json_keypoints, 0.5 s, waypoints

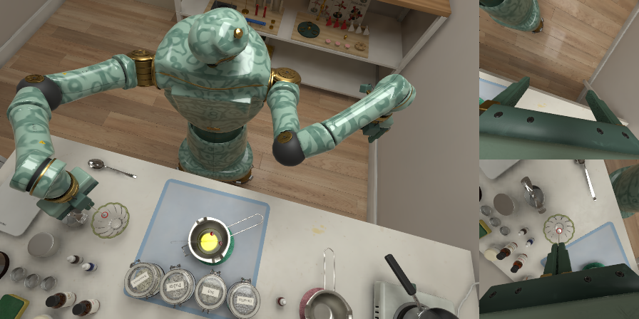R 619 -273 229, -1 -2 -100, -88 48 0, 1. L 318 473 240, 0 0 -100, 0 100 0, 110. Base. Camera 781 82 913, -45 4 -89, -8 99 9
{"right": {"points": [620.9, -270.0, 349.3, 628.4, -277.6, 229.3, 609.9, -267.6, 229.4]}, "left": {"points": [318.5, 473.0, 359.7, 318.3, 538.2, 239.8, 318.3, 408.2, 239.6]}, "base": [0.0, 0.0, 0.000]}

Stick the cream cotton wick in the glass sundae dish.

{"right": {"points": [624.0, -267.9, 345.3, 631.9, -275.1, 225.4, 614.0, -265.5, 225.3]}, "left": {"points": [318.1, 472.7, 360.2, 318.1, 537.9, 240.3, 318.1, 407.9, 240.2]}, "base": [0.0, 0.7, 0.001]}
